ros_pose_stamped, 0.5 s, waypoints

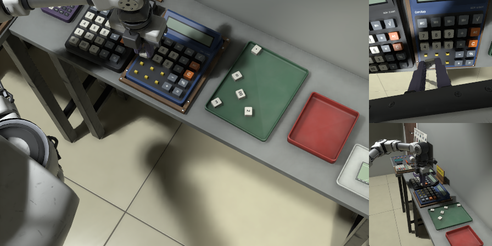R 618 46 94, -1 -1 -100, 25 -97 0, 19. Camera 162 -487 1278, 28 28 -92, 59 -81 -6
pose: {position: {x: 0.6179, y: 0.0455, z: 0.0940}, orientation: {x: 0.992, y: 0.128, z: -0.004, w: 0.003}}
gripper: {position: 0.0189}

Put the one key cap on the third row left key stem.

pose: {position: {x: 0.6138, y: 0.0568, z: 0.0867}, orientation: {x: 0.999, y: 0.049, z: -0.004, w: 0.003}}
gripper: {position: 0.0000}
